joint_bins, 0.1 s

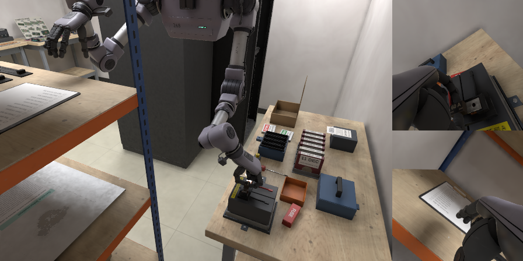R joints 38 23 123 -155 106 -170, 536 -224 543, 26 -1 -97, 97 5 26, 96, tips 15 -12 123, 26 105 124, 5 106 125, -16 106 122, -40 102 103. L joints 15 2 67 -35 -89 103, 458 393 114, 0 0 -100, 18 -98 0, 6, tips 15 -30 108, 22 -58 109, 5 -43 70, -11 -40 62, -27 -38 56. Torso joints 749. Base. Camera 1144 476 755, -79 -33 -52, -39 92 0

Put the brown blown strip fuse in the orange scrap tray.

128 128 128 128 128 128 255 128 128 128 128 128 128 128 128 128 128 128 128 128 128 128 127 128 132 128 126 125 0 128 128 128 128 128 128 128 128 128 128 128 127 128 128 128 128 128 128 128
